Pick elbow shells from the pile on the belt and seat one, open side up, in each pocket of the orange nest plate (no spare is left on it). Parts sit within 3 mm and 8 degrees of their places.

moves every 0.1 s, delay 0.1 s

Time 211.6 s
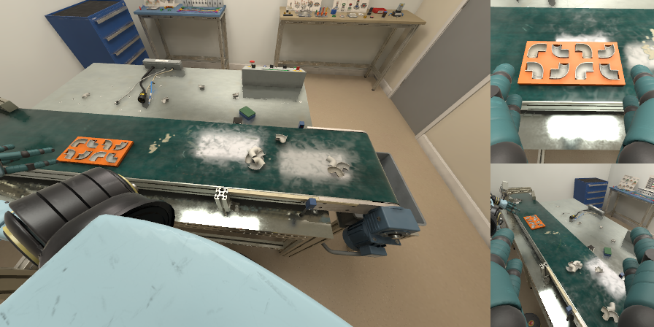C555 R587504269425516564563491577112t519434631i519566631m481566631r481434631e621566205 L336597323508557582599500490112t519566631i519435631m481434631r481566631e401594266 E530555

hold
hold
hold
hold
hold
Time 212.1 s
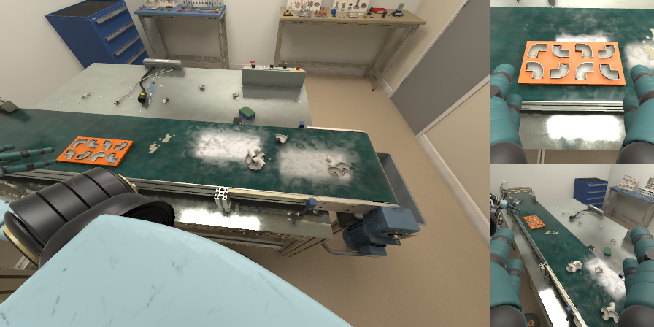C555 R587504269425516564563491577112t519434631i519566631m481566631r481434631e621566205 L336597323508557582599500490112t519566631i519435631m481434631r481566631e401594266 E530555

hold
hold
hold
hold
hold
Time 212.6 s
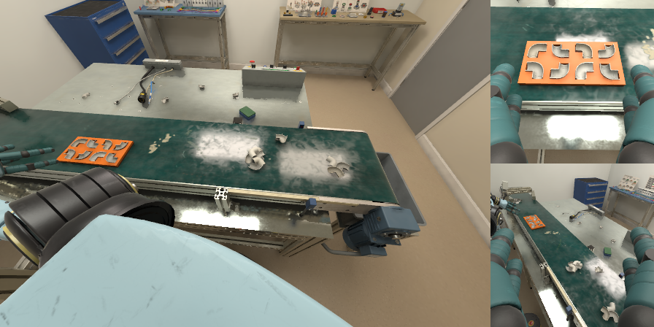C555 R587504269425516564563491577112t519434631i519566631m481566631r481434631e621566205 L336597323508557582599500490112t519566631i519435631m481434631r481566631e401594266 E530555

done
